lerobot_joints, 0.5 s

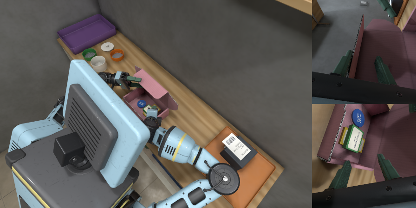R joints 135 33 -92 129 -125 72 -14, 497 -27 118, 65 35 -67, 59 32 74, 59. L joints 76 41 -30 107 -61 36 -148, 570 110 200, 34 -93 13, 21 -6 -98, 50. Torso joints 332. Base. Camera 172 -279 890, 42 31 -85, 58 -82 -1
{"right_j1.pos": 134.6, "right_j2.pos": 33.1, "right_j3.pos": -91.8, "right_j4.pos": 129.3, "right_j5.pos": -124.5, "right_j6.pos": 71.6, "right_j7.pos": -13.9, "right_grip.pos": 54, "left_j1.pos": 75.6, "left_j2.pos": 41.5, "left_j3.pos": -30.5, "left_j4.pos": 107.4, "left_j5.pos": -61.2, "left_j6.pos": 35.7, "left_j7.pos": -147.6, "left_grip.pos": 45, "t1.pos": 331.5, "forward.pos": 0.0, "left.pos": 0.0, "turn_left.pos": 0.0}

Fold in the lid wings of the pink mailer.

{"right_j1.pos": 134.4, "right_j2.pos": 33.0, "right_j3.pos": -92.0, "right_j4.pos": 129.2, "right_j5.pos": -124.5, "right_j6.pos": 71.5, "right_j7.pos": -13.9, "right_grip.pos": 54, "left_j1.pos": 84.3, "left_j2.pos": 48.5, "left_j3.pos": -43.4, "left_j4.pos": 107.1, "left_j5.pos": -65.0, "left_j6.pos": 36.1, "left_j7.pos": -123.3, "left_grip.pos": 55, "t1.pos": 331.3, "forward.pos": -0.1, "left.pos": 0.2, "turn_left.pos": 0.0}
